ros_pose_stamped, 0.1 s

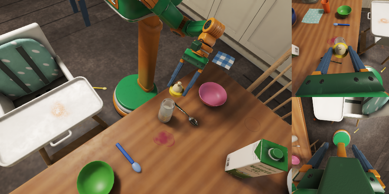R 274 52 287, 0 0 -100, 0 -100 0, 80. L 129 439 160, 70 19 -69, 28 -96 1, 52. Camera 445 625 690, -33 -37 -87, -79 61 4
right_pose: {position: {x: 0.2735, y: 0.0522, z: 0.2868}, orientation: {x: 1.000, y: 0.000, z: -0.001, w: 0.001}}
right_gripper: {position: 0.0800}
left_pose: {position: {x: 0.1295, y: 0.4387, z: 0.1598}, orientation: {x: -0.910, y: -0.131, z: -0.391, w: 0.050}}
left_gripper: {position: 0.0519}

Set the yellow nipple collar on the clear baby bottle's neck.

right_pose: {position: {x: 0.2736, y: 0.0520, z: 0.2867}, orientation: {x: 1.000, y: 0.000, z: 0.000, w: 0.000}}
left_pose: {position: {x: 0.1420, y: 0.4424, z: 0.1573}, orientation: {x: -0.876, y: -0.128, z: -0.461, w: 0.063}}
left_gripper: {position: 0.0420}
